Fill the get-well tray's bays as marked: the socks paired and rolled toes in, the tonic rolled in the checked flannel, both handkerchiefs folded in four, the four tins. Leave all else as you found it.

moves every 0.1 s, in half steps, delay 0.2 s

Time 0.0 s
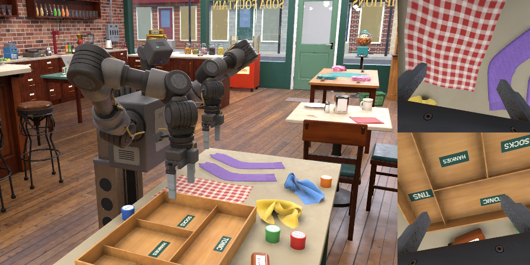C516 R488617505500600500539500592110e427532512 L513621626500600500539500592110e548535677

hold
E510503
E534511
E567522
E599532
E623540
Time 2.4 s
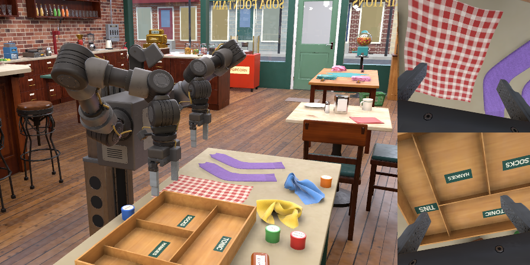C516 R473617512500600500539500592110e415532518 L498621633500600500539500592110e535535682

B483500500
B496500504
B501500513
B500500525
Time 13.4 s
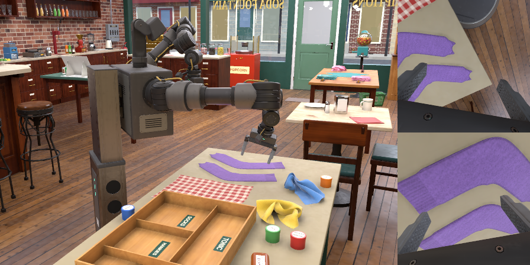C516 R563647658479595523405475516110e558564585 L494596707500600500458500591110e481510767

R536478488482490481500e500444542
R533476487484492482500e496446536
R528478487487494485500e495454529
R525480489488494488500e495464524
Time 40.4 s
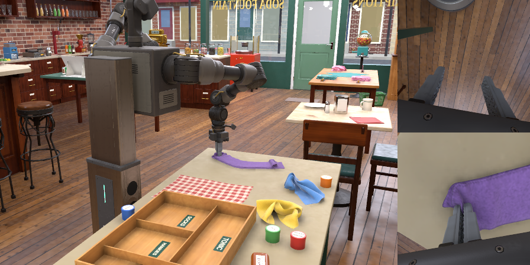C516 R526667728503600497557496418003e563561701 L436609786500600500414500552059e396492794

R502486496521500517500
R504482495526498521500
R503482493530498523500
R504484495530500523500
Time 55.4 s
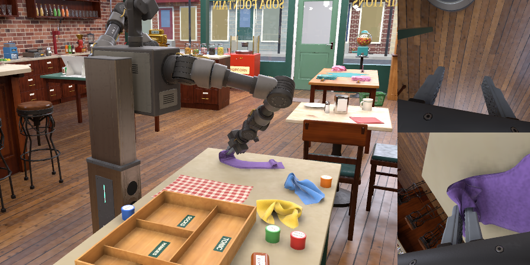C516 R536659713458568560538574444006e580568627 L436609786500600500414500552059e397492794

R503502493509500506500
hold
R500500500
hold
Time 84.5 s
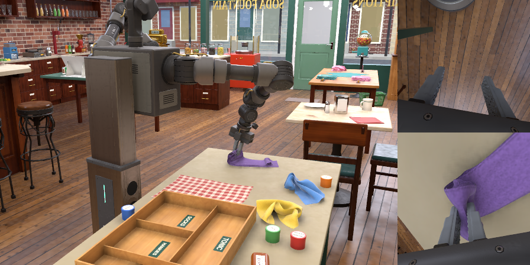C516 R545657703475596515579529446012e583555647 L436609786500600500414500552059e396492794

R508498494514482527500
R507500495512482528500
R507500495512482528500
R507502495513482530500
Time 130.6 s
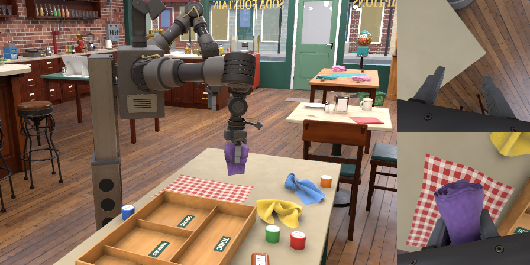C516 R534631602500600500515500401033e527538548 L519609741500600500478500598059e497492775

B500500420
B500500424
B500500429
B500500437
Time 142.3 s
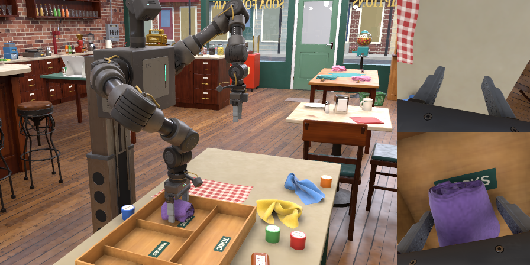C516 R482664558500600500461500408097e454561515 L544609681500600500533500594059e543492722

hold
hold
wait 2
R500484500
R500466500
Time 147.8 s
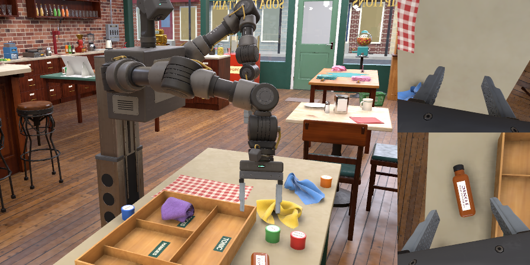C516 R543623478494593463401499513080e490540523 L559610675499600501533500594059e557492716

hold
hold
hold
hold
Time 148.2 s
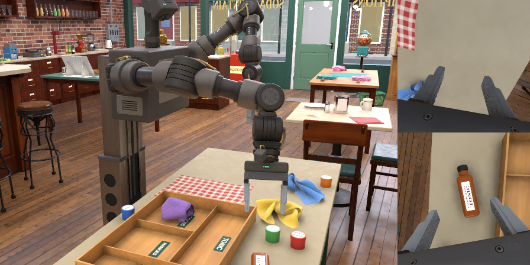C516 R541621479495593463401500513080e489539521 L556609676500600500533500594059e557491716

hold
hold
hold
hold
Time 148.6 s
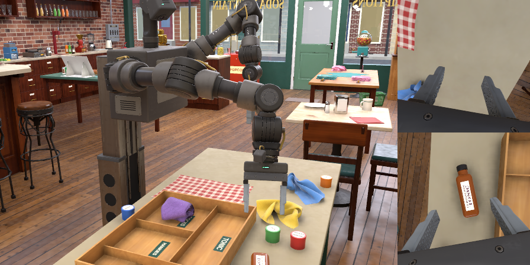C516 R543623478494593463401499513080e490540523 L558610675499600500533500594059e557492716

R500502500 L500504500
R507518499e501514501 L506516497e500514500
R504534499e501530501 L504532499e499530501
R499546501e500546500 L500544500e500544500
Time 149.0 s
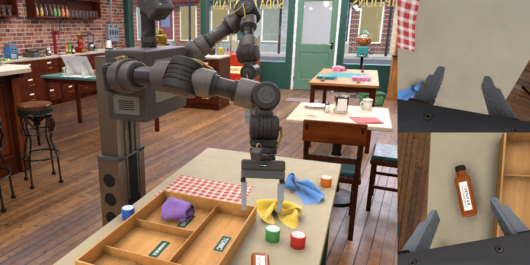C516 R541622479495593463401500513080e490541523 L557609675500600500533500594059e557493716

R496550501e500550500 L497552503e506552497
R497550500e500550500 L499550501e506550497
R500548500e501546501 L500546500e501546499
R503544500e500544500 L501544499e500542500
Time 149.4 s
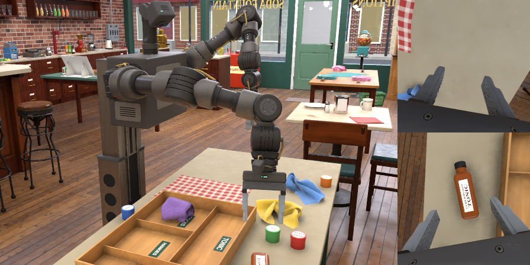C516 R541630479495593463401500513080e490548523 L557618675500600500533500594059e558500715

R500542500e500542500 L500544500e500544500
R497536500e500540500 L499538501e497540503
R499524501e500530500 L499524501e491528505
hold
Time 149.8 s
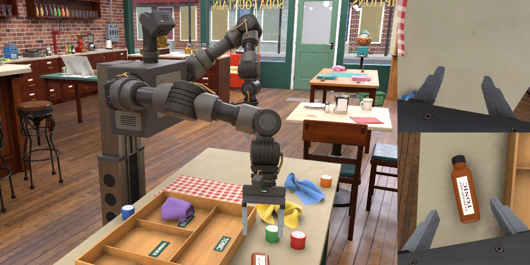C516 R541640479495593463401500513080e490558523 L557627675500600500533500594059e558510715

R500500500
hold
hold
hold
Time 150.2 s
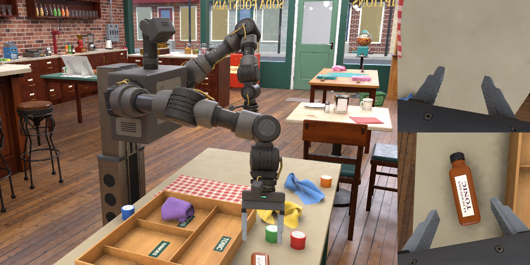C516 R541643479495593463401500513080e490561523 L557630675500600500533500594059e557513716

R500512497
R499522496500500500497
R497534494
R497540491
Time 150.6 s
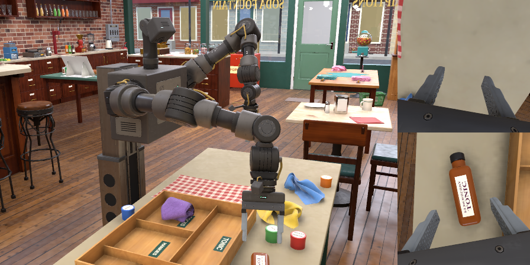C516 R541644478495593463401500513080e491563523 L557630675500600500533500594059e557513716

R498546489
R498546486500502500497
R498544486
R498542486499500499497
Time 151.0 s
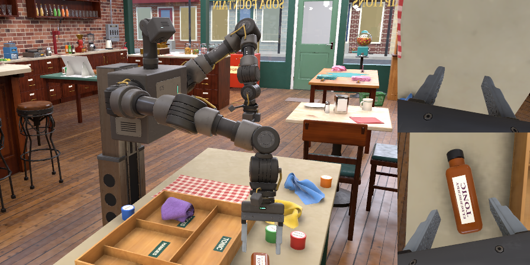C516 R541653476495593463401500513074e492569524 L557630675500600500533500594059e557513716

R498542483
R498540483
R498534486
R500522492500500500500
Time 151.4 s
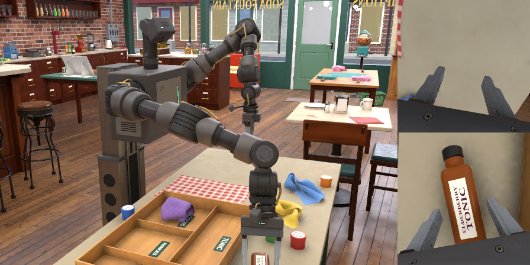C516 R540662473495593463401500514071e494577526 L557630675500600500533500594059e557513716

R502510496
R499504499
hold
hold
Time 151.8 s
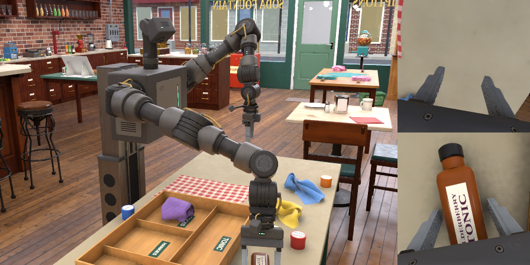C516 R540666471495593463401500514071e495580528 L557630675500600500533500594059e557513716

hold
hold
R500500500500500500463
hold
R500500500
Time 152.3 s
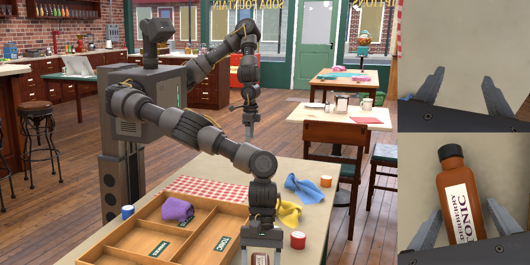C516 R540666471495593463401500514071e495580528 L557630675500600500533500594059e557513716

hold
hold
hold
hold
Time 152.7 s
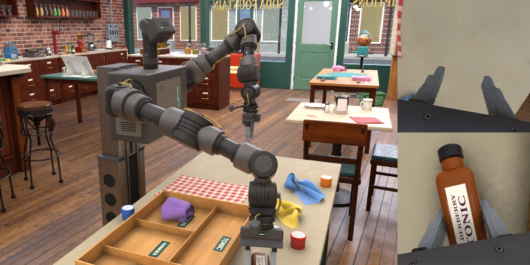C516 R540666471495593463401500514050e495580528 L557630675500600500533500594059e557513716

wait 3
R500480503
R500460506
R501434513
R502420523
R499416534
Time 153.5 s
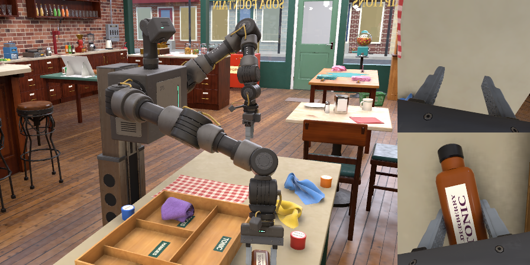C516 R540661472495593463401500514050e493574525 L557630675500600500533500594059e557513716

R497422544
R494434555
R492446565e482442492
R490466575e490452498
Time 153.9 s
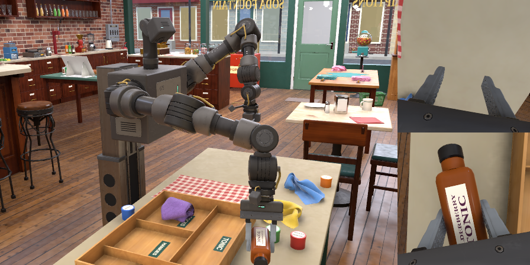C516 R540645479495593463401500514050e488562521 L557630675500600500533500594059e557513716

R491480585e497456506
R491492587501502501500e507464513
R491496587501504501500e513462520
R491498587501506501500e520460528
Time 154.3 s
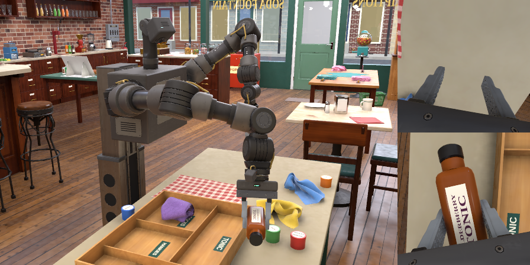C516 R539639492495593463401501514050e486554521 L557630675500600500533500594059e557513716

R490498589500508500500e524468529
R491498587500508500500e524476529
R491498587501506501500e530478535
R493498586501506501500e531482537
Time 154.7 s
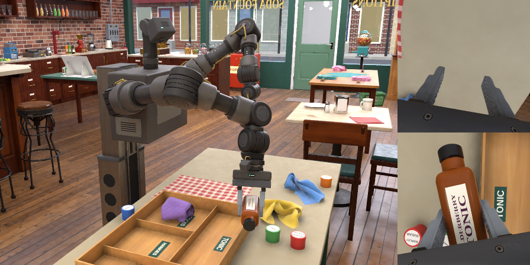C516 R537639512494593463402501518050e491546527 L557630675500600500533500594059e557513716

R494498588500508500500e532476544
R493498586500508500500e534476548
R494496588500508500500e534482548
R495496586501506501500e534488548
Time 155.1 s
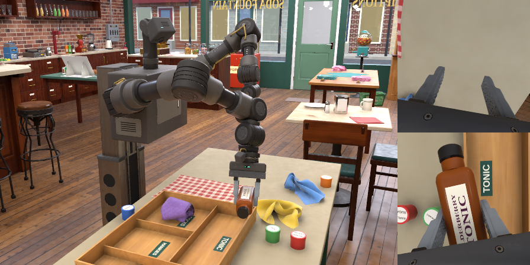C516 R536639530492593463403500523050e497541535 L557630675500600500533500594059e557513716

R497498588501506501500e536484557
R498500586500506500500e536486559
R498500586500506500500e533494556
R498500586500506500500e532504552
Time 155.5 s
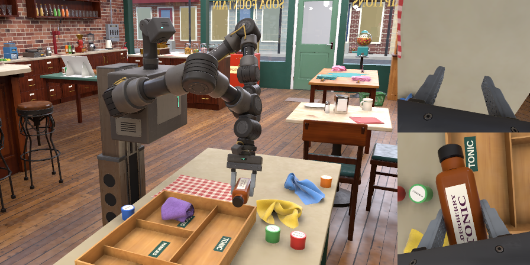C516 R535639545490593464404500527050e502539543 L557630675500600500533500594059e557513716

R500502585501506501500e530496559
R500504585500506500500e530488570
R501504586500506500500e528494572
R502504588500506500500e527506565
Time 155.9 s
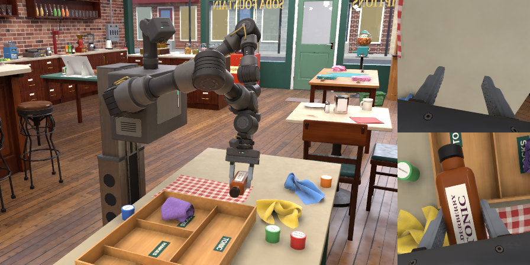C516 R535640565488593465405500532050e511538558 L557630675500600500533500594059e557513716

R504506586500506500500e526512563
R502506585500506500500e524514565
R503506579500506500500e520514560
R503506568e515512552
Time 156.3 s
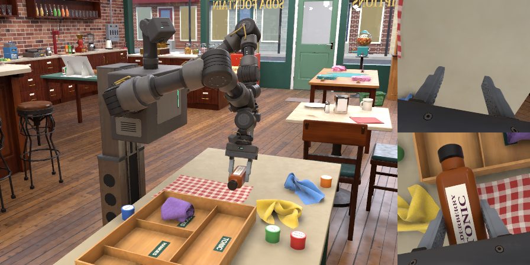C516 R536641583486593465407500536050e516540572 L557630675500600500533500594059e557513716

R504504548500502500500e510508537
R501500524e505504520
R500498508e501500504
hold
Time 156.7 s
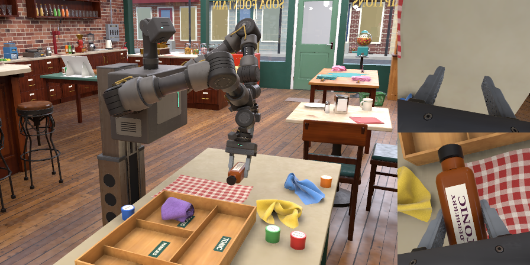C516 R537643595485593465408500539050e519542580 L557630676500600500533500594059e557513716

hold
hold
B497500500
B485500500
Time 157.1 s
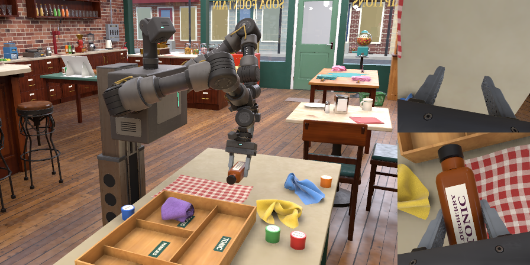C516 R537643596485593465408500539050e519542580 L557630675500600500533500594059e557513716

B469500500
B455500500
B447500500
R490492504 B445500500
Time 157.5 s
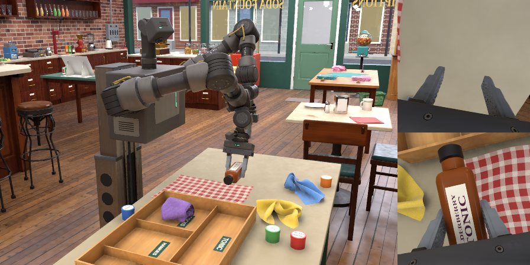C516 R532644598485593466408499539050e513542582 L553631677499600501533500594059e551513718

B450500500
B459500500
B474500500
hold
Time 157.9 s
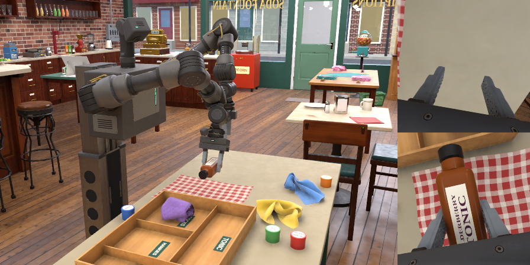C516 R507642608486593465408500538050e489542593 L528630688500600500533500594059e527513729

hold
hold
hold
hold
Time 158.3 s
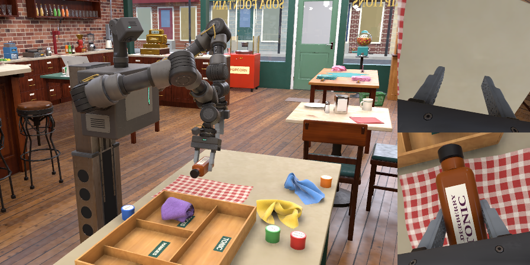C516 R504643610486593465408500538050e486542594 L524630690500600500533500594059e524513730

hold
hold
hold
hold
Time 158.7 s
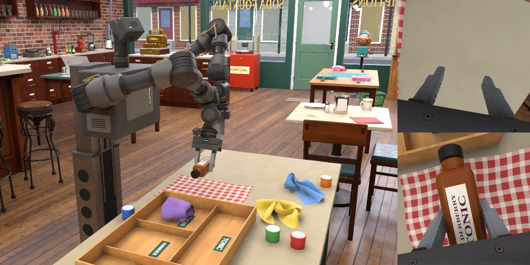C516 R504643610486593465408500539050e486542594 L524630690500600500533500594059e525513730

hold
hold
E510497
E530493
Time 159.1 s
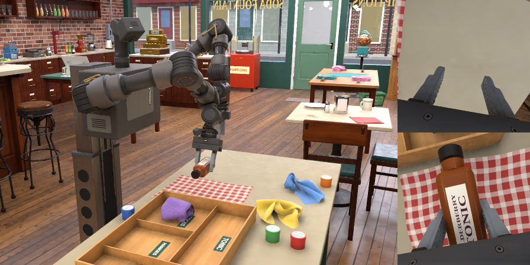C516 R505643610485593465408500539050e486542594 L525630689500600500533500594059e525513730

E547488
E548488
hold
hold
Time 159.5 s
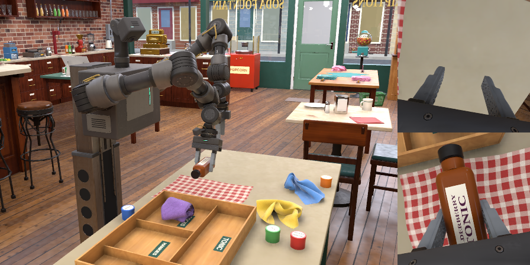C516 R504643610485593465408500539050e486542594 L525630689500600500533500594059e525513730

hold
hold
hold
hold
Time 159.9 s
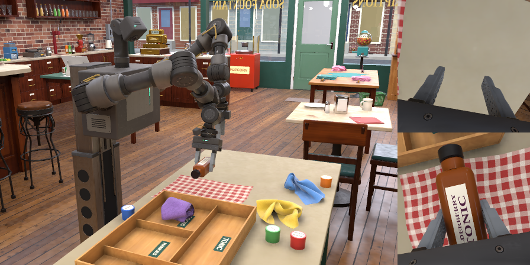C516 R504643610485593465408500539050e486542594 L525630689500600500533500594059e525513730

hold
R502504508
R505512516
R504522523
R507530526
R507536526
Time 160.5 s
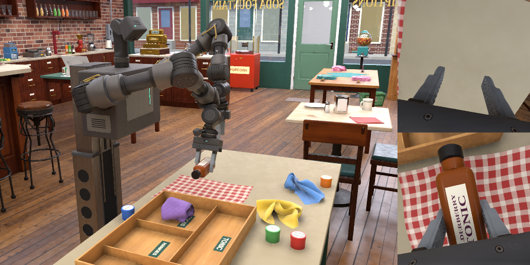C516 R505645612485593465408500539050e488544596 L525630689500600500533500594059e525513730

R506538522
R505540516
R502542508
R500544504
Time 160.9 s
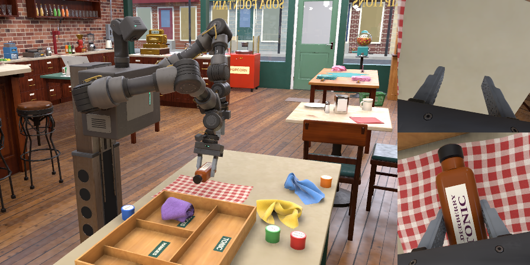C516 R506652616485593465408500539050e489550600 L525630689500600500533500594059e525513730

R498542501
R500532500
R500522500
R500510500
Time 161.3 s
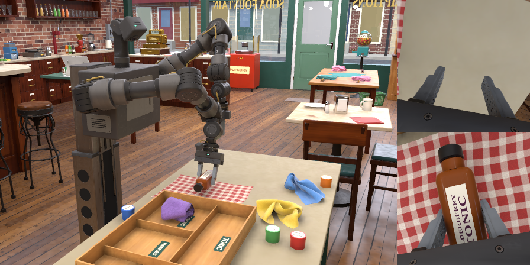C516 R507661617485593465408500539050e491558602 L525630689500600500533500594059e525513730

hold
hold
hold
R500498500
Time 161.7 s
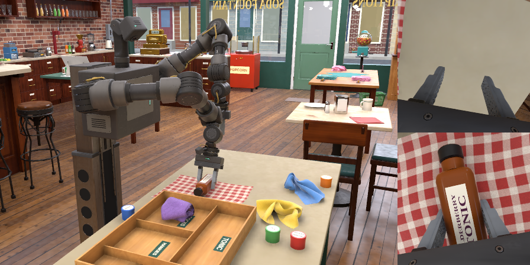C516 R507664617485593465408500538050e491560603 L525630689500600500533500594059e525513730

R500502500
R500506500
R498508501
R498506501
hold
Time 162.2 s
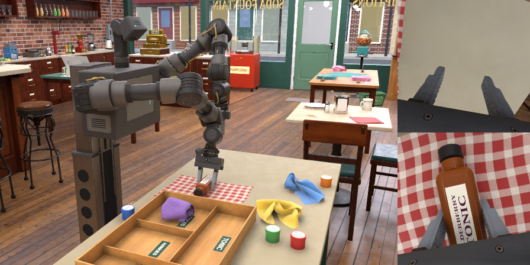C516 R507666617485593465408500539050e491562603 L525630689500600500533500594059e525513730

R500498500
hold
R500498500
hold
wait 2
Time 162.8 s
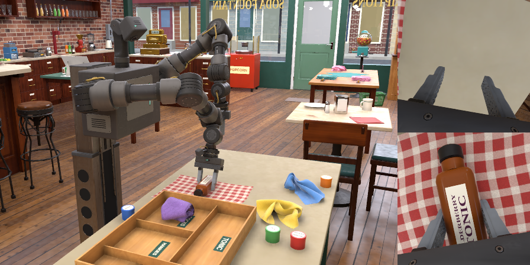C516 R507666617485593465408500539050e491562603 L525630689500600500533500594059e525513730

R498500501500502500510
R498500501500502500522
hold
R500498500
R501494502
R502488503
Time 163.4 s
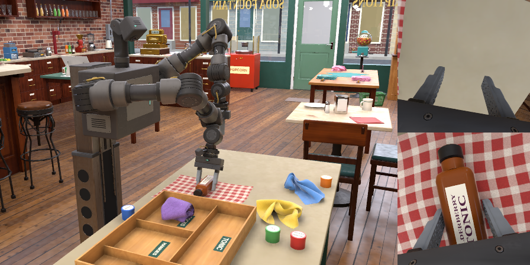C516 R507666617485593465408500539071e491562603 L525630689500600500533500594059e525513730

R502476508
R505462513
R507450519
R508448521
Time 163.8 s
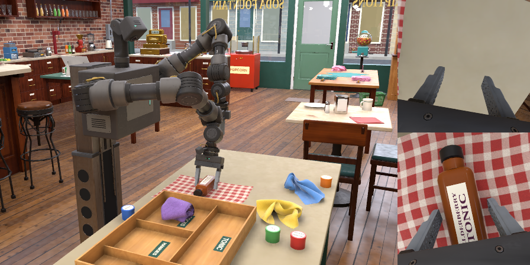C516 R507662618485593466408500539072e491558603 L525630689500600500533500594059e525513730

R507450519
R507456515
R503472510
hold
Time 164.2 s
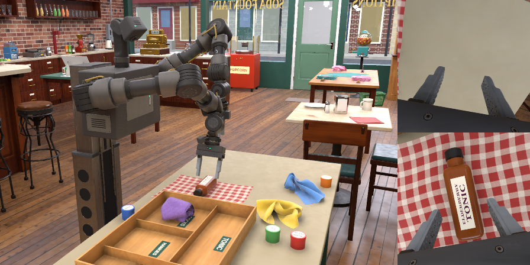C516 R509653622485593465408500539072e490553605 L525630689500600500533500594059e525513730

hold
hold
hold
R502496492503500498497 L505502492500492500500e509512504
R505490481505500497494 L511502484500482500500e517524506
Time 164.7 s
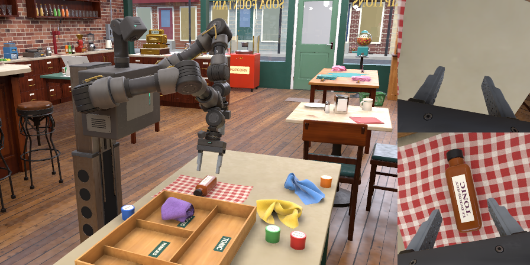C516 R509649623485593466408500539072e490551606 L525630689500600500533500594059e525513730

R511486468507500496500 L519506473500472500500e522532501
R512484462510500497496 L522508466500468500497e523534496
R513484460511500496500 L523510461500464500500e524538486
R513486460511500496496 L525510460499464498496e523538484
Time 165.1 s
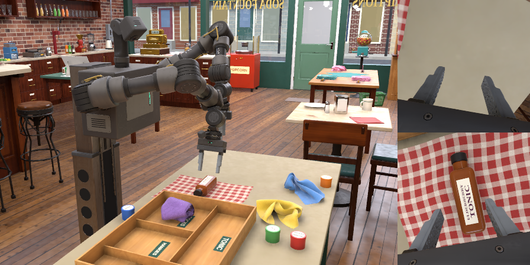C516 R510648619487594469408500539062e489548598 L528631686500600500519500598059e529519730

R513488460511500496500 L525512457499462498500e523542479
R514488461511500496497 L524512455500464500500e522542478
R516490460511500496500 L522512452500464500500e521544473
R516492460510500497497 L522514452500464500497e519544470
